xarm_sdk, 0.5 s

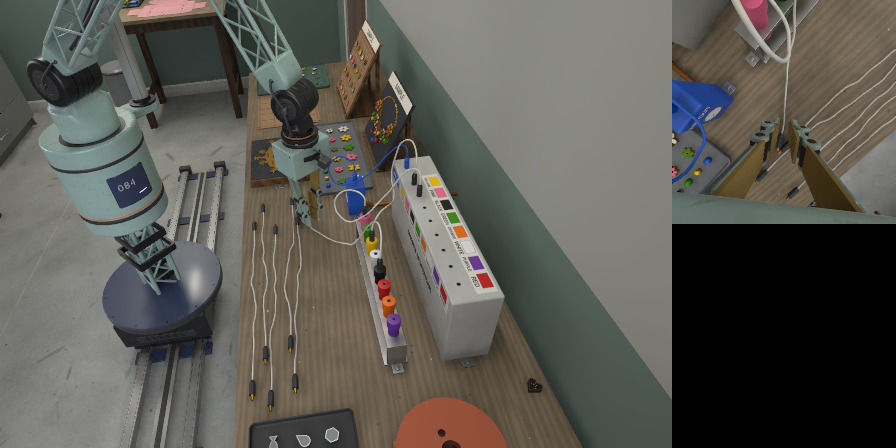R 751 197 54, 0 0 -100, -15 -99 0, 19. Camera 1434 -450 844, -51 55 -66, 77 63 -7
arm.set_servo_cartesian([750.9, 196.8, 54.2, -180.0, 0.0, -8.6])
arm.set_gripper_position(91)

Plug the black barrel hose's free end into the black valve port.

arm.set_servo_cartesian([750.8, 196.8, 30.5, -180.0, 0.0, -8.7])
